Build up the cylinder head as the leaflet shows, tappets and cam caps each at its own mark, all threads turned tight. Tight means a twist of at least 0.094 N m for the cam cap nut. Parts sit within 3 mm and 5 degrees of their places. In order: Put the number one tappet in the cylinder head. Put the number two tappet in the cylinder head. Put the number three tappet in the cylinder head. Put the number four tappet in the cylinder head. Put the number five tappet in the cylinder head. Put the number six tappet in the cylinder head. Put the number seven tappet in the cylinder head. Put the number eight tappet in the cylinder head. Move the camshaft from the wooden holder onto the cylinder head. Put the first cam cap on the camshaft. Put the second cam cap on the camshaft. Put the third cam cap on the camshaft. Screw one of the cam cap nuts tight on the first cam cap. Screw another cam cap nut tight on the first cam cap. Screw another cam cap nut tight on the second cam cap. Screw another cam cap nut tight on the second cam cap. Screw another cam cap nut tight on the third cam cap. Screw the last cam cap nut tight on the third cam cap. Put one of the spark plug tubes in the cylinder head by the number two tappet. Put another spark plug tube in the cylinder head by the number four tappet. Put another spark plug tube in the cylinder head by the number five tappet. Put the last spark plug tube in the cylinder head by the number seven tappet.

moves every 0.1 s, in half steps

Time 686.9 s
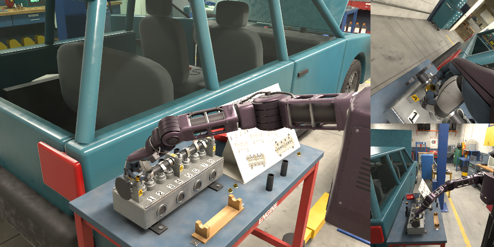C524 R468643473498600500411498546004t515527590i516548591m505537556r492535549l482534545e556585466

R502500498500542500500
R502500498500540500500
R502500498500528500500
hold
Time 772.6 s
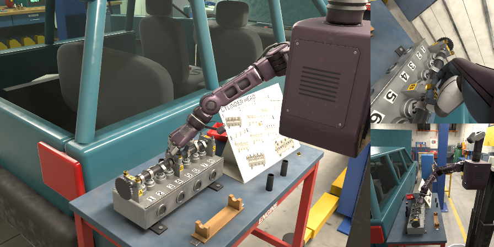C524 R497644508479595522428500430003t515528590i515549591m505537560r492534554l482533549e576565522

R502498496500532498500t503521487m500500497l500500498
R502498494500546500500t503523486i505478484r500500498l500500498e530536492
R502498494500556500500m500500497r500500498
R502500496500564500500t505523484r500500498l500500498
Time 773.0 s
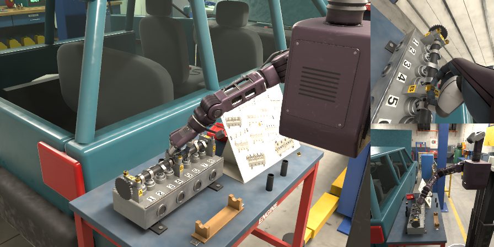C524 R497644508487595527411501455002t512528591i515549592m505537557r492533551l482533547e580570521

R502500498502568500500
R502500500502570502500m500500498r500500498l500501498
R502498498502570502500
R504498498500562500500
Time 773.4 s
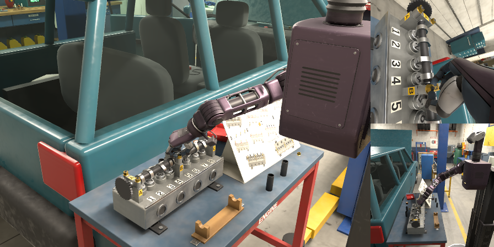C524 R497644509499595530400500497002t511529591i516549592m506537555r492533549l482534544e583582515

R504498496500540500500m500500498r499501499l500501498
hold
hold
hold
R502498492t505514492i503486491m500501499r500501499
